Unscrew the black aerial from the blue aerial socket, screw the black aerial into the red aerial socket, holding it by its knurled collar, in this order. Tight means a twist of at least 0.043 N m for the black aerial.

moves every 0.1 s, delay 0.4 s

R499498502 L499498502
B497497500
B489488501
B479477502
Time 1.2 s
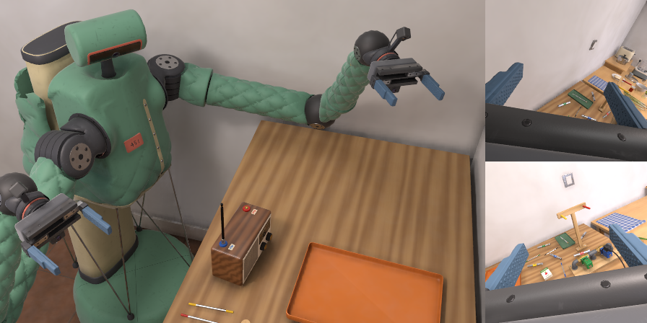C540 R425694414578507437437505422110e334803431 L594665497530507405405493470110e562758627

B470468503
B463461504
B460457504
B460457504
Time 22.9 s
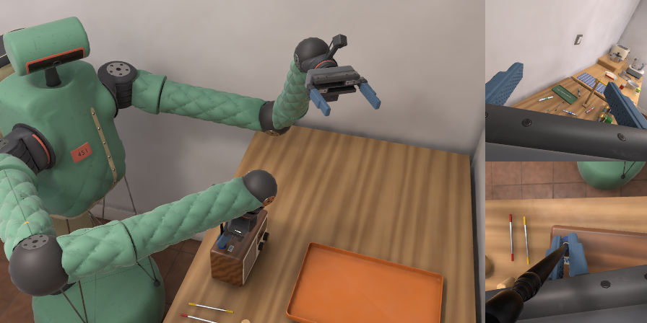C540 R483766484456590503508500600008e398706419 L557665488531507405405493468110e522758617

hold
hold
R499499501500504500500
R499499501500514500500
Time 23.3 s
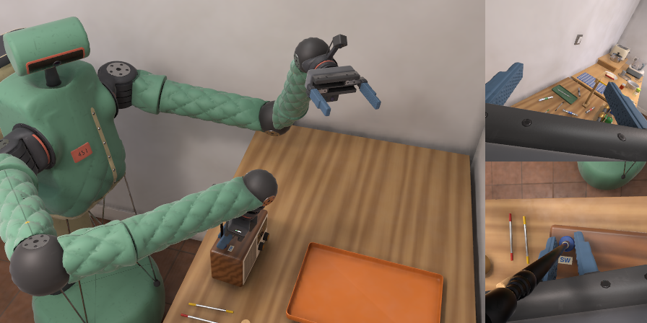C540 R483766484456590503508500600024e398706419 L557665488531507405406493468110e522758617

R499499502500527499500
R500498502500540499500e483504490
R500498502500548500500
R500498502500551500500e473501487
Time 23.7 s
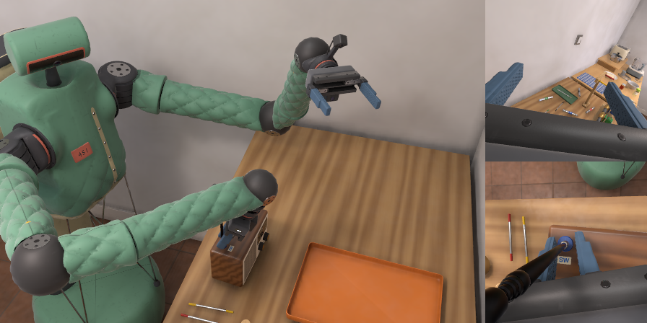C540 R483766485456590504510500600024e398706419 L557665488531507405406493468110e522758617

R501498502501552500500
R502497502501552499500e467498487
R502499502500551500500
R502498501500553500500e468491492
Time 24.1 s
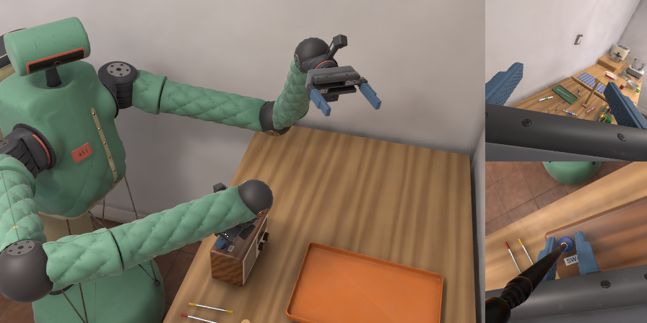C540 R483766485464590525557501582024e390707414 L557665488531507405405493468110e522758617

R502499501500551499500
R502497500500551499500
R501498500500548500500e480481501
R501498500500545500500
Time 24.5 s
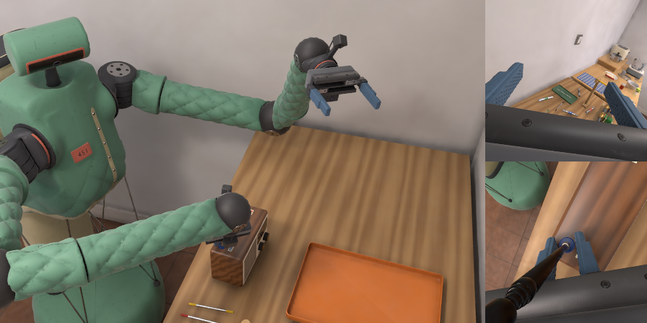C540 R484766485490590543598500522024e375704409 L557665488531507405405493468110e522758617

R501498500500542500500
R501498500500541500500e499469512
R501498500500541500500
R500498500499540500500
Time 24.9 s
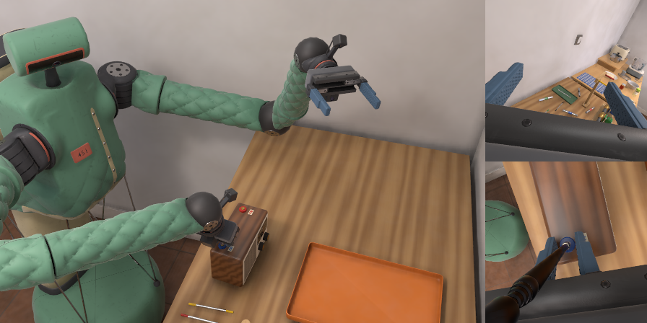C540 R485766485521590539587500452024e362698407 L557665488531507405405493468110e522758617

R499499499499539500500
R499498499500540500500e519477517
R500498499500541500500e525502505
R499499499500543500500e531524496
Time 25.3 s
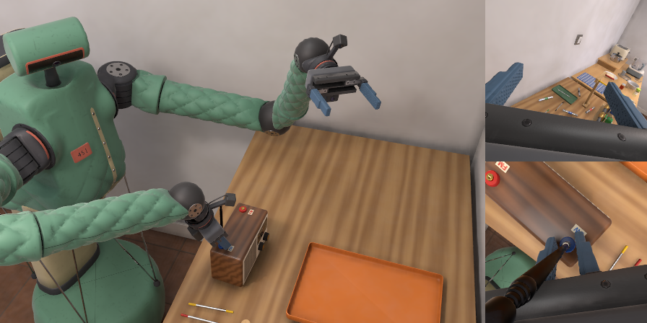C540 R486766484539590520545501411024e358684412 L557665488531507405405493468110e522758617

R499500499500545500500e537516503
R499499499500549500500
R499497500499551500500e545482527
R497497501499552501500
